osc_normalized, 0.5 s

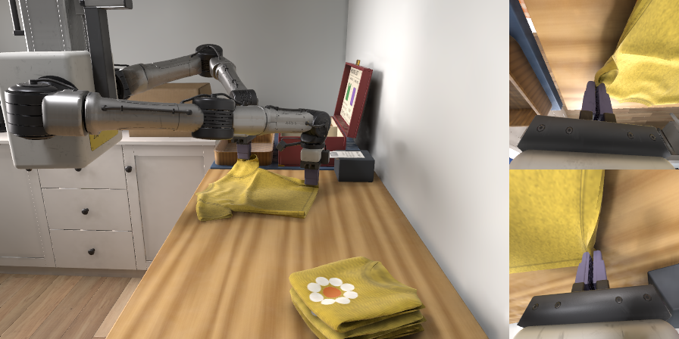R 667 46 34, 0 0 -100, 31 95 0, 4. L 465 175 80, 0 0 -100, -32 -95 0, 3. Base. Camera 496 -1065 427, 0 95 -31, 100 -1 -1

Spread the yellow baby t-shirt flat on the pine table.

[-0.008, -0.031, 0.034, 0.119, -0.042, -0.005, 1.00, -0.070, -0.214, 0.168, 0.124, -0.039, 0.008, 1.00, 0.000, 0.000, 0.000]
